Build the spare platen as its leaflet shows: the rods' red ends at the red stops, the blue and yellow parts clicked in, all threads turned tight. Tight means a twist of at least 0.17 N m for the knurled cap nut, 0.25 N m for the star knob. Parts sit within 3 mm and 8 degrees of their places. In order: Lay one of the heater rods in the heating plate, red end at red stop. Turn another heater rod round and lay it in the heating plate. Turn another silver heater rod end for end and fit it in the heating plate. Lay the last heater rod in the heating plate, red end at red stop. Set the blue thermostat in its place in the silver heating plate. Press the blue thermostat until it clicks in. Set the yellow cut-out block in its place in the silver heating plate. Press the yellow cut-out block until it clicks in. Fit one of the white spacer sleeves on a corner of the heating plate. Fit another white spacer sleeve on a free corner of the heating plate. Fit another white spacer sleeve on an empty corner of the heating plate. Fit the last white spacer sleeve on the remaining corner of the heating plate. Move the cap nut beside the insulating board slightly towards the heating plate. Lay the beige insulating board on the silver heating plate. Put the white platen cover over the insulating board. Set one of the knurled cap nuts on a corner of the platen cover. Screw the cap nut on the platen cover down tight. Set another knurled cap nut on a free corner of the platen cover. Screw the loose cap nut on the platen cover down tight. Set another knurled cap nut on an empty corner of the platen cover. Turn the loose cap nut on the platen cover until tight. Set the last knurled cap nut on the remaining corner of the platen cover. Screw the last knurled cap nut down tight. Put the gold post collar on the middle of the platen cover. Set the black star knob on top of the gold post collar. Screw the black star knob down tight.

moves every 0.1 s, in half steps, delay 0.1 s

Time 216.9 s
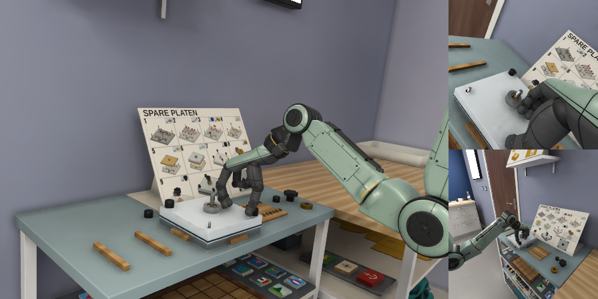C512 R516580477497600501412497548039t528528649i530586650m508586650r487548579e597556404

R523500526t490504499
R532500513t489498500
R534502500t492494500
R528500485t495491501
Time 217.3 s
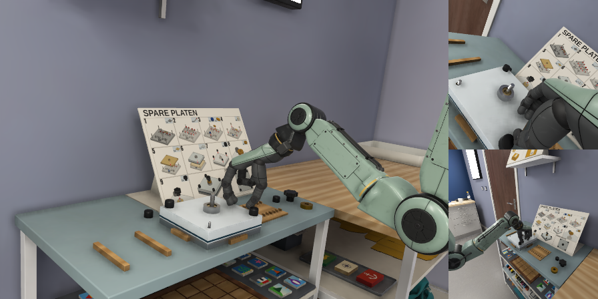C512 R522580480497600501412496548031t516535647i530586650m508586650r487548579e598556404

R518500476t499490501
R507502470t502491502
R500502476t505493502
Rt507496501
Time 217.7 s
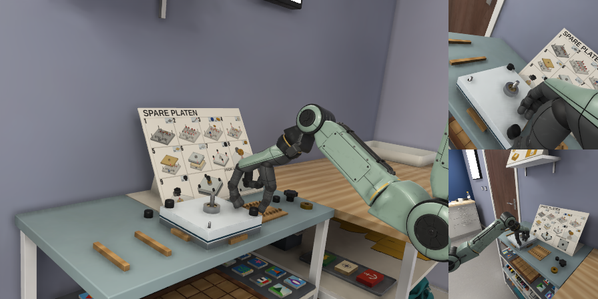C512 R524580475497600501412497548043t514523649i530586650m508586650r487548579e601556399

Rt506500500
hold
Rt503503500
R494500495t502504500
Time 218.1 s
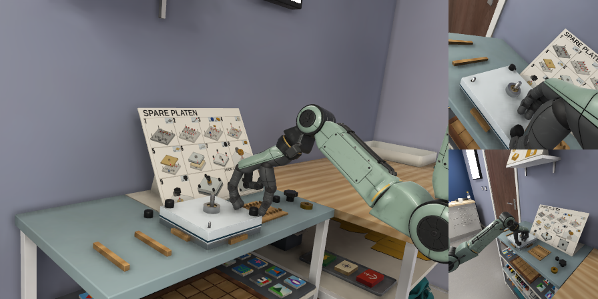C512 R524580475497600501412497548044t519522649i530586650m508586650r487548579e601556399

R484500488
R475500487t502505500
R470498498t502507500
R470500511t501508499
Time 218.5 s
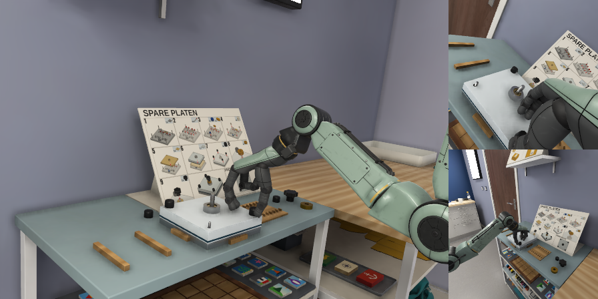C512 R520580473497600501412497548045t522522649i530586650m508586650r487548579e600556400

R478500521t499509499
R489502529t497508499
R503500534t494505499
R516502529
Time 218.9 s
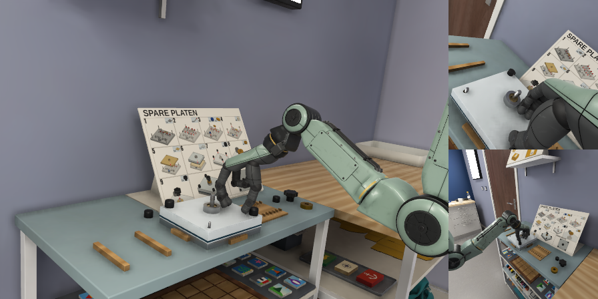C512 R516580478497600501412497548034t524533648i530586650m508586650r487548579e596555404

R526500519t493497500
R533500506t495495500
R532500493t497492501
R523500482t499491501
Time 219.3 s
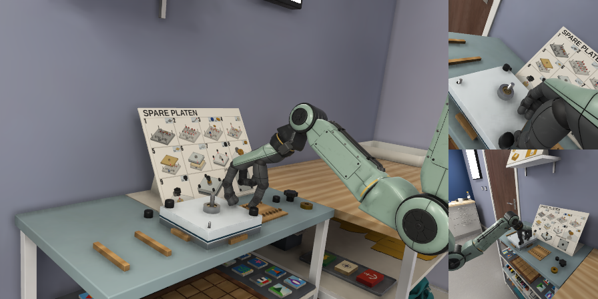C512 R522580480497600501412496548033t516533647i530586650m508586650r487548579e598556403

R514502473t501491501
R504502471t504492501
R491500471t506494501
R479500478t507498501
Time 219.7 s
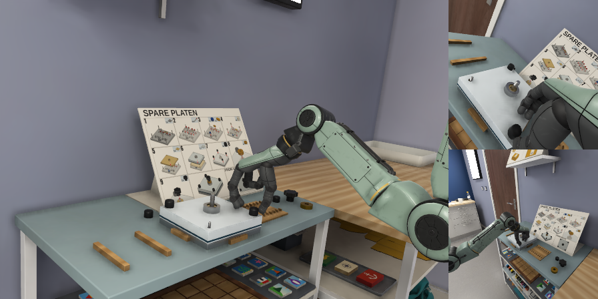C512 R524580475497600501412497548045t515522648i530586650m508586650r487548579e601556399

R472500487t506502501
R472500502t505505500
R472500515t503507500
R481502523t500508500
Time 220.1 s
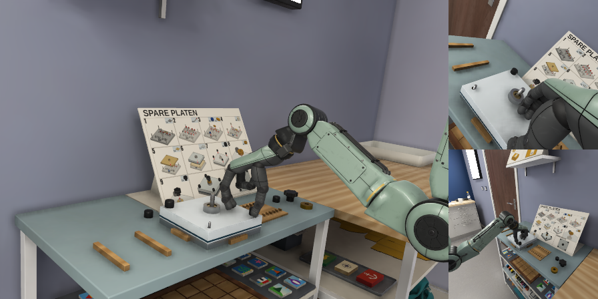C512 R518580474497600501412497548047t524519649i530586650m508586650r487548579e599556401

R492502531t497510499
R505500534t494509499
R521500530t490505499
R530500517t489499500
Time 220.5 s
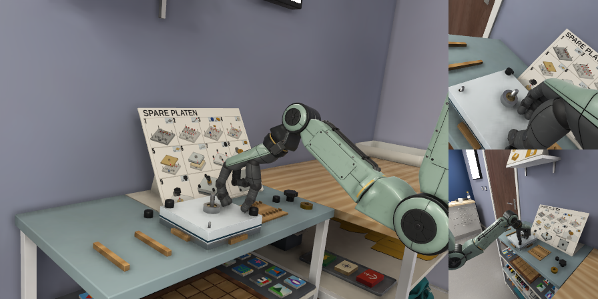C512 R518580480497600501413496548033t524534648i530586650m508586650r487548579e596555405

R535502503t492495500
R531500488t495493500
R521500478t499492501
R510502473t501493501
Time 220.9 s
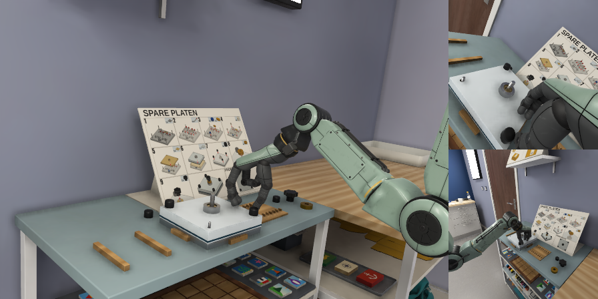C512 R524580479497600502412496548036t513531647i530586650m508586650r487548579e599556402

R499502470t504493501
R487502473t507496501
R477500481t508499501
R469498492t508503501
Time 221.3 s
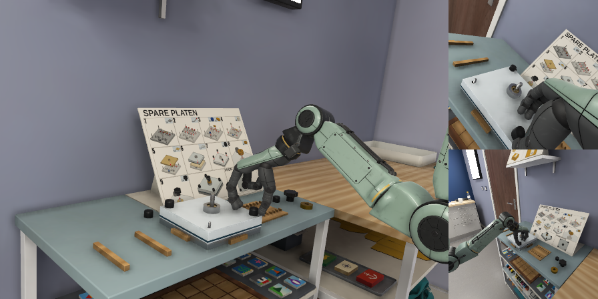C512 R522580473497600501412497548047t517520649i530586650m508586650r487548579e601556399

R468500507t506505500
R474500518t503508499
R483500527t500509499
R495500531t496510499
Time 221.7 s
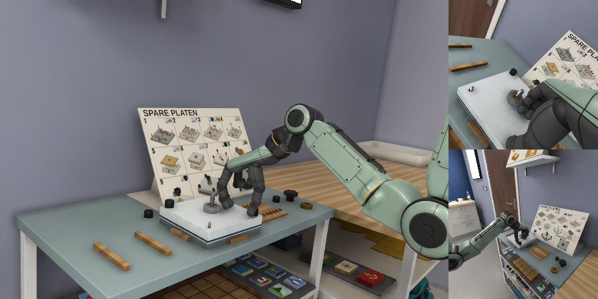C512 R516580476497600501412497548041t528526649i530586650m508586650r487548579e597556403

R511500533t493508499
R523500526t490503499
R532502513t490498500
R533502499t492494501
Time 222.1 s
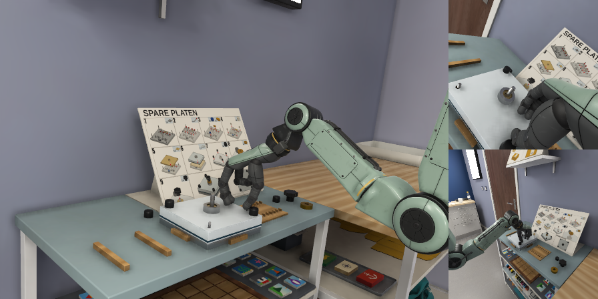C512 R520580481497600501412497548031t519536647i530586650m508586650r487548579e597556404

R528500485t496492501
R519500477t499491501
R508500471t502491501
R500500476t505493501
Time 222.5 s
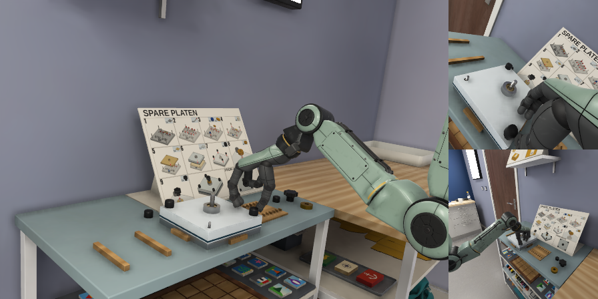C512 R524580477497600502412496548040t512527648i530586650m508586650r487548579e600556400

R498502486t507496501
Rt506499501
Rt505501501
Rt504503500
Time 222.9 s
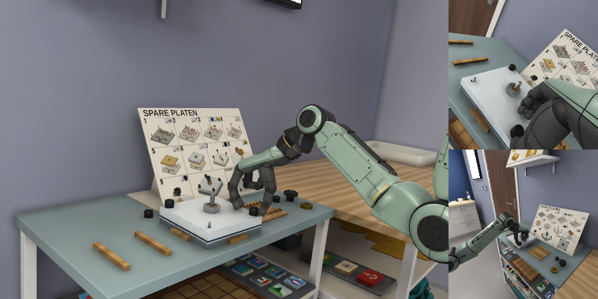C512 R524580475497600501412497548045t519522649i530586650m508586650r487548579e601556399

Rt502504500
R498498499t501504500
R489498492t501505500
R479500488t500505499
R471500492t501507499
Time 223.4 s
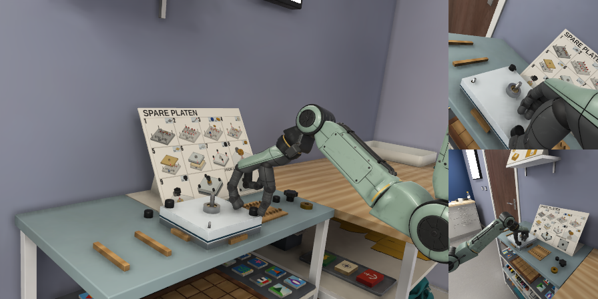C512 R523580474497600501412497548045t520522650i530586650m508586650r487548579e601556399

R469498502t501508499
R472500515t500510498
R481502526t498510498
R494502533t496508498
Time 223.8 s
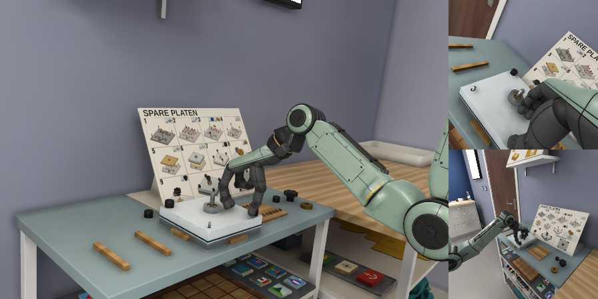C512 R517580474497600501412497548040t525527649i530586650m508586650r487548579e597556403

R507502532t494503499
R520500524t494499500
R527500514t495496501
R529500501t497495501
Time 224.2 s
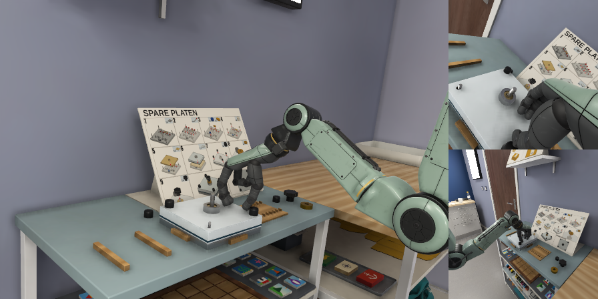C512 R520580481497600501412497548033t518534647i530586650m508586650r487548579e597555405

R527498490t499494502
R521498481t501493502
R513500472t503492502
R501502468t505493501
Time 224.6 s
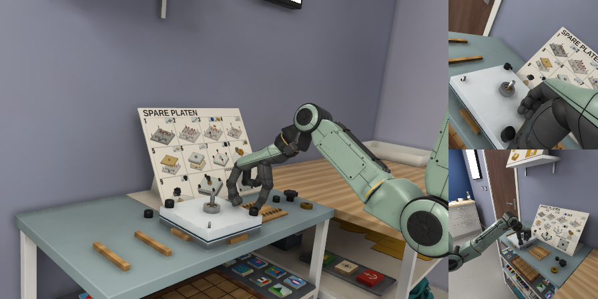C512 R524580478497600502412496548037t514529648i530586650m508586650r487548579e600556401

R488502472t507495501
R477500481t506499500
R470500491t505502500
R470500503t503504499
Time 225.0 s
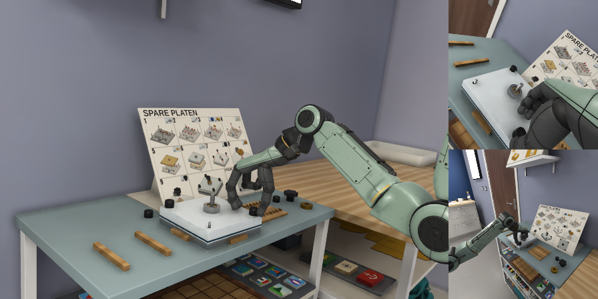C512 R521580473497600501412497548047t520520650i530586650m508586650r487548579e600556399

R475500514t501507499
R484500523t499508499
R492500531t496509499
R505500534t493509499
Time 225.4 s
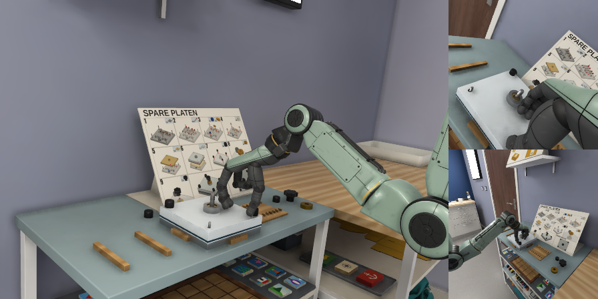C512 R516580476497600501412497548043t528524649i530586650m508586650r487548579e597556403

R519502528t490504499
R530502517t490499500
R534502505t493495500
R530500489t496493501
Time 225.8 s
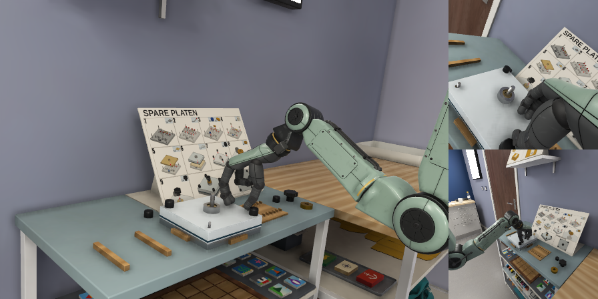C512 R521580481497600501412497548033t517534647i530586650m508586650r487548579e597556404

R522500479t499492501
R511500474t501493501
R501500471t504494501
R487500473t505496501
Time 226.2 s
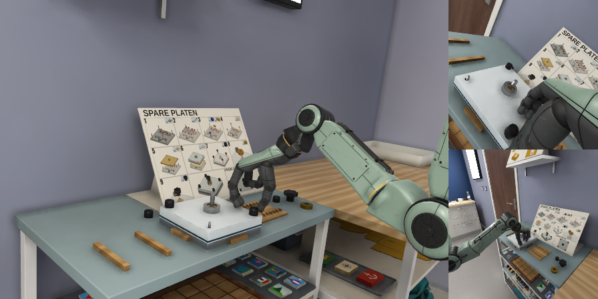C512 R524580477497600502412496548041t513526648i530586650m508586650r487548579e601556399

R478500479t506499501
R471500492t506502501
R470500503t505505500
R474500516t503508499
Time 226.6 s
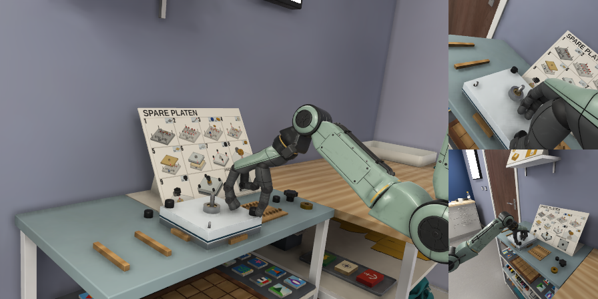C512 R519580473497600501412497548048t521519650i530586650m508586650r487548579e599556400

R480502525t500509499
R492500531t497511499
R504500535t494511499
R518502530t490506499
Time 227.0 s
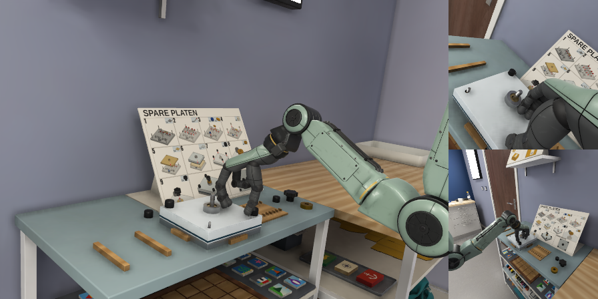C512 R516580477497600501413497548038t528529649i530586650m508586650r487548579e596555404

R530502519t490500499
R535500503t492496500
R530498489t496494501
R520500480t499492501
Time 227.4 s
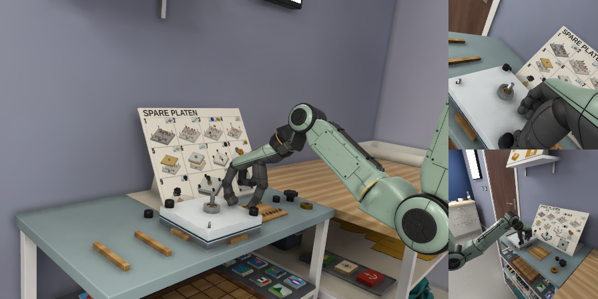C512 R522580480497600501412496548032t516534647i530586650m508586650r487548579e598556403

R511502474t501492501
R501500471t504492501
R488500472t507494501
R478500479t507498501
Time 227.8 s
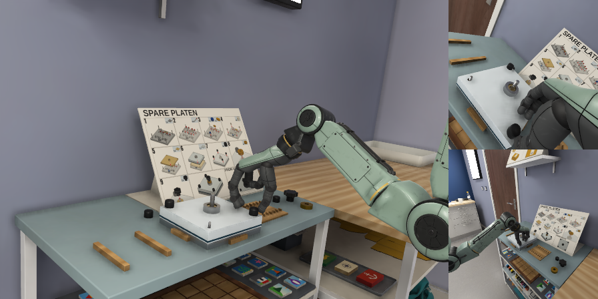C512 R524580475497600501412497548043t514524648i530586650m508586650r487548579e601556399

R470500491t507502501
R469500505
R474500516t503507500
R482500524t500509499
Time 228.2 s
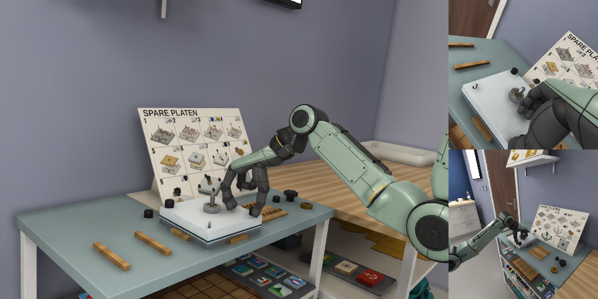C512 R518580474497600501412497548048t523519650i530586650m508586650r487548579e599556401

R491500530t497511499
R505502534t494511498
R519502531t490506499
R529500518t489500499
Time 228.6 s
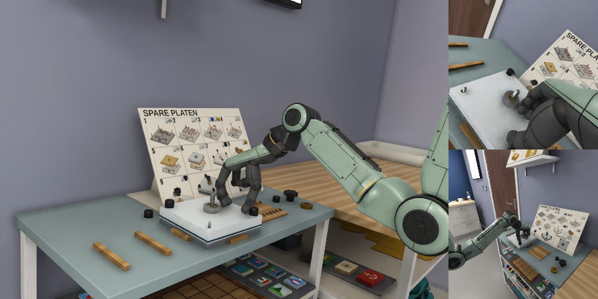C512 R518580480497600501413497548032t524535647i530586650m508586650r487548579e596555405

R534500505t491495500
R530500489t495493501
R522500479t498493501
R511500474t501493501
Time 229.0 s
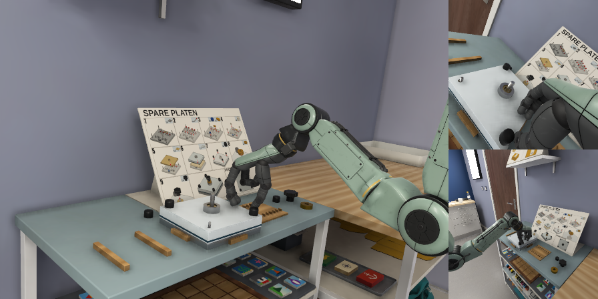C512 R523580479497600501412496548035t514531647i530586650m508586650r487548579e599556401

R502500474t504494501
R498500482t506496501
Rt506499501
Rt505501501
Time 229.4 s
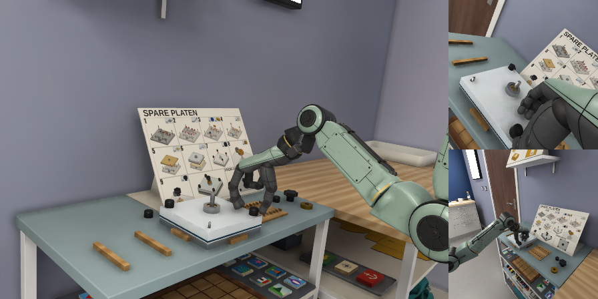C512 R524580475497600502412496548043t517523649i530586650m508586650r487548579e601556399

hold
Rt503503500
hold
R502500497t502504499
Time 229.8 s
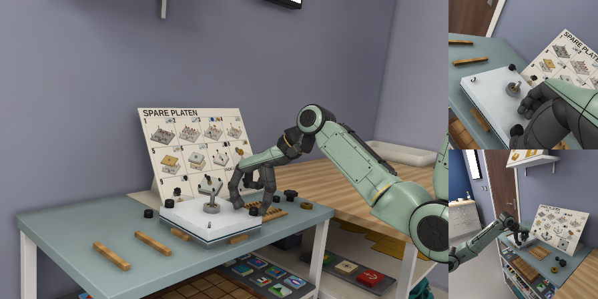C512 R524580475497600501412497548043t520523649i530586650m508586650r487548579e601556399

R509500494t502504499
R513502492500496500500t501504499
R513504492502486501500t499502500
R509504494503470500500t498500500
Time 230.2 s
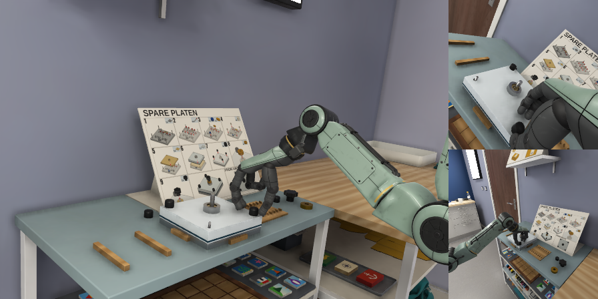C512 R526580474497600502411496546039t521527648i530586650m508586650r487548579e602556397

R504502498503448500500
R502502501504432501500t499501500i500499500m500498500
R500500503506424499500t500503500i500496500m500496500
R500500500506420499500t500504500m500495500
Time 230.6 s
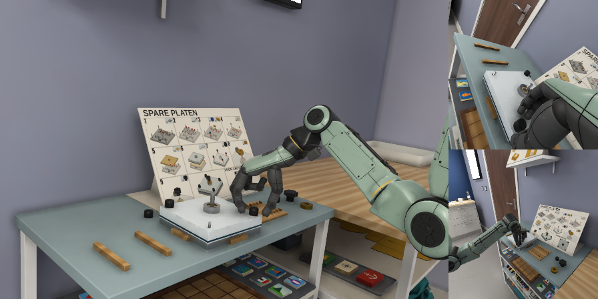C512 R527581473495600504400495505038t520528648i530585650m508585650r487548579e598555406

R500498500506434499500t500504500i500496500m500495500
R500498500503454500500t500504500i500496500m500495500
R500500500501474498500m500495500
Rt500503500i500496500m500495500
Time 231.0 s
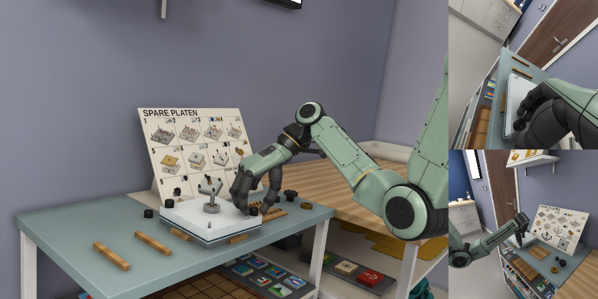C512 R527580473494600505408496462028t520533648i530580650m508579650r487548579e593554415

R500500500t499503500i500496500m500495500
Rt499504500i500496500m500495500
Rt500504500i500496500m500495500
Rt500504500i500496500m500498500
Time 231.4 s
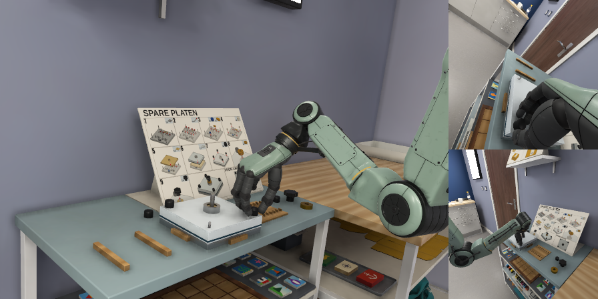C512 R527580473494600505408497460019t519536649i530575650m508573650r487548579e593554416

Rt500499500i500496500m500501500
R500500500500504500500i500498501
R500500500500536500500t501512496i499496498m500493497r500500499
R500502500500572500500t502524493i499491496m499488495r500500496
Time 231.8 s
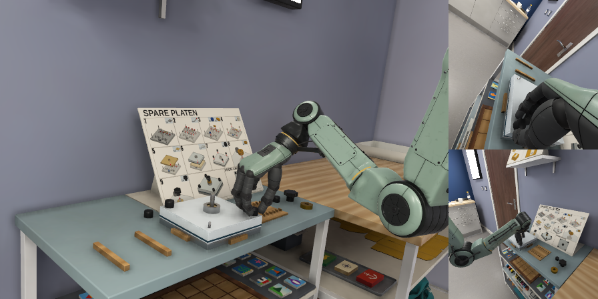C512 R527580473495600505407497465019t519535649i531573651m508573650r487548579e595554413

R500500500500582500500
R498498499502576501500t505524492i498490496m499489495r500500496
R497498500502572501500i498491497m500488495r500500497
R499498502502568501500t511526491i497490497m500486494r500500497
